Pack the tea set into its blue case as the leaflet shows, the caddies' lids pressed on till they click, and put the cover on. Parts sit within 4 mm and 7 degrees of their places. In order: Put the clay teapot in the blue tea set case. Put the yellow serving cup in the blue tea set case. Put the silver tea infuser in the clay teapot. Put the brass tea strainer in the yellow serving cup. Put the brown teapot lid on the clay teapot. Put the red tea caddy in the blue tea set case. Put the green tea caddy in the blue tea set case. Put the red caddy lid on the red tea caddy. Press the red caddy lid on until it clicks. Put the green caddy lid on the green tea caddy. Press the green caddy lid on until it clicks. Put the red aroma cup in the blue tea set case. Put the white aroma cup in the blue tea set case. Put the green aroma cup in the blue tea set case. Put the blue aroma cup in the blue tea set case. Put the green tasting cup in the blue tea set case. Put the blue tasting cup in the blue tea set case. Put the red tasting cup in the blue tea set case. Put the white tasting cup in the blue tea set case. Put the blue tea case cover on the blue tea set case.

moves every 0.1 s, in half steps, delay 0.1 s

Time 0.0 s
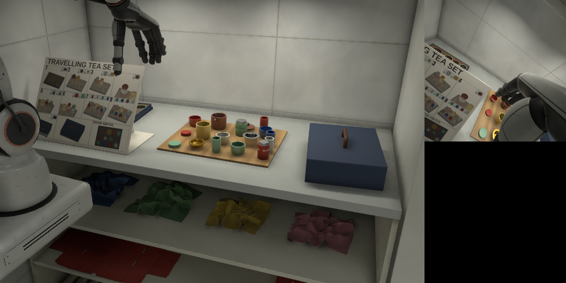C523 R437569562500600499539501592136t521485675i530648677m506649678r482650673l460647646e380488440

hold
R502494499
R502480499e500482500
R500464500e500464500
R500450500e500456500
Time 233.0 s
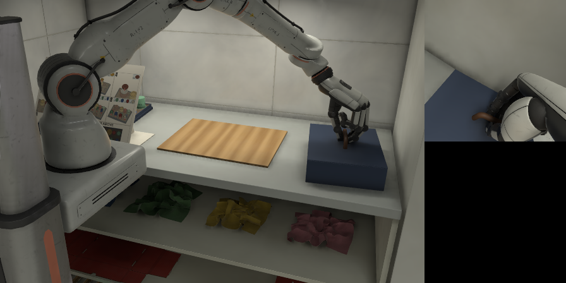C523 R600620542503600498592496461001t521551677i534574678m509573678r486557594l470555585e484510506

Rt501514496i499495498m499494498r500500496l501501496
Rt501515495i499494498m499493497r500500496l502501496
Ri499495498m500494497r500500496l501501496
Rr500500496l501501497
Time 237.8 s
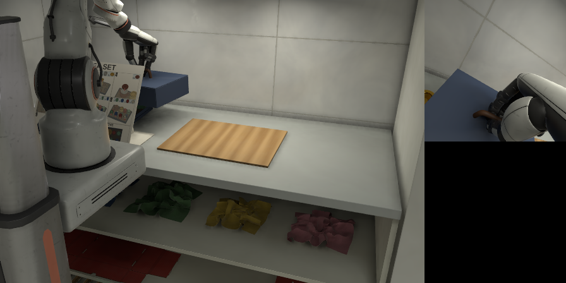C523 R420594647503600502556497583000t522558675i533572677m509571677r486561580l469560572e413486522

R414490546501486502500
R420490544503488503500
R430490541503488503500
R439490536501490502500
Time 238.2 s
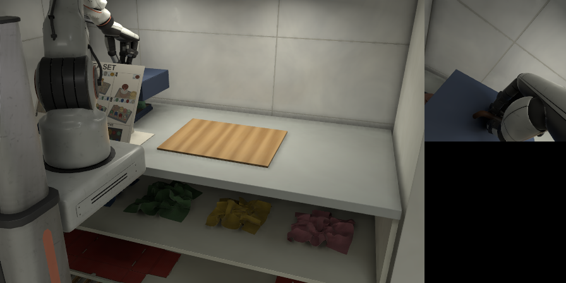C523 R402593657502600502548497588000t521557675i533572677m509571677r486561579l469560572e408492529

R449492530503492500500
R458494522
R469498516501496502500
R479500510
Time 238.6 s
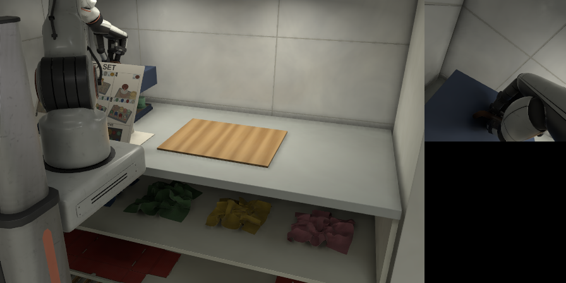C523 R392593663502600502544497590000t521557675i533572677m509571677r486561579l469560572e404497533

R488502505501498502500
hold
hold
hold
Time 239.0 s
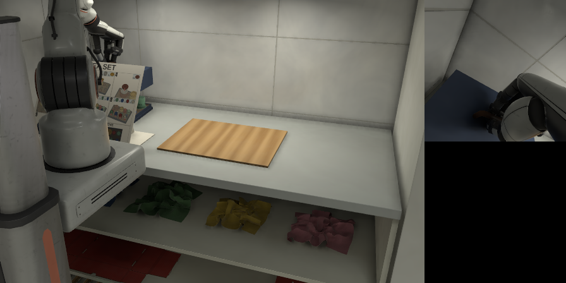C523 R390593664501600503543497590000t521557675i533572677m509571677r486561579l469560572e403498534

hold
hold
R505494496
hold
hold
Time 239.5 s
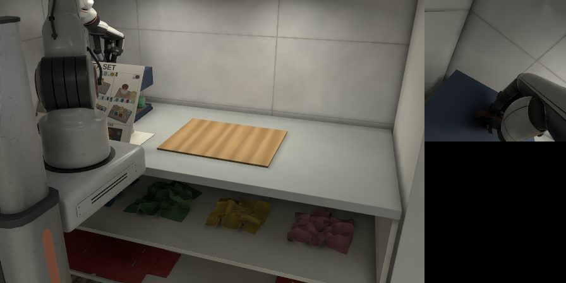C523 R391593664501600503543497590000t521557675i533572677m509571677r486561579l469560572e403498533

R502496496
hold
Rt500508498i499495499m500495498
R500500494t500505499i499497499m500497499
R499504490t500503499i500498499m500498499
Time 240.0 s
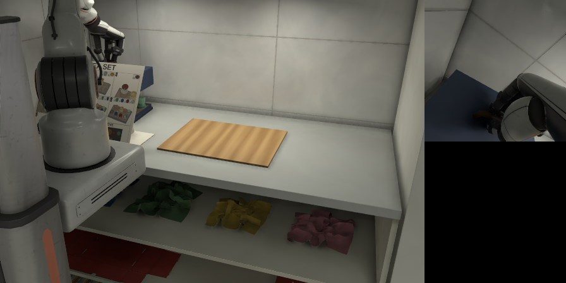C523 R391593663501600503543497590000t521557676i533572678m509571677r486561579l469560572e403498533

R497510484t500502499
R497514481t500501500i500499500m500498499r500500501l501499501
R498520479501498502500m500499499r500499502l501499502
R499526480t499501500r500498503l501499503
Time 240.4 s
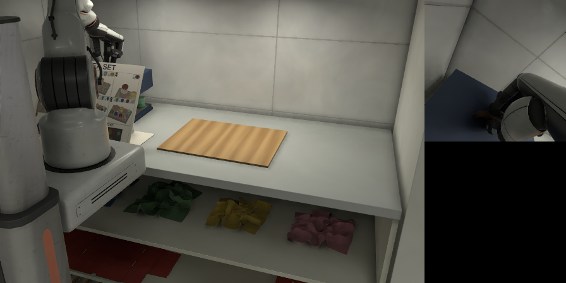C523 R390597660501600503542497590000t522556676i533573678m509571677r486561581l469559573e403496532

R499530483r500499503l501499503
R497536487t500501500i500499499r500499503l501499503
R499534493m499500500r500499503l501499503
R502532496r500499503
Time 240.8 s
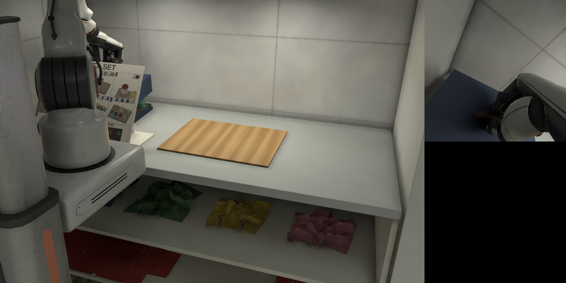C523 R389604658501600503542497591000t521555677i533573677m509572677r486559584l470557576e403497533

R502524496t500501499m500499500l500499502
R500520497
R500512497r500500501
R500510497l501500501
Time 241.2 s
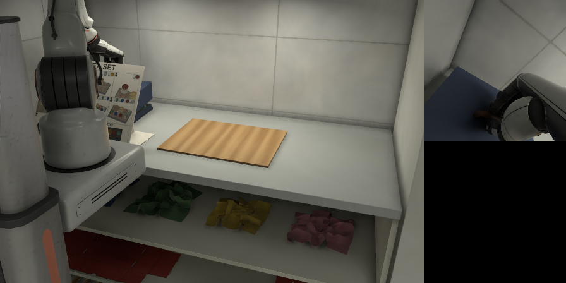C523 R389610658501600503542497591000t521555676i533573677m509572678r486558587l469556579e402499534

hold
Rr500500501
hold
hold
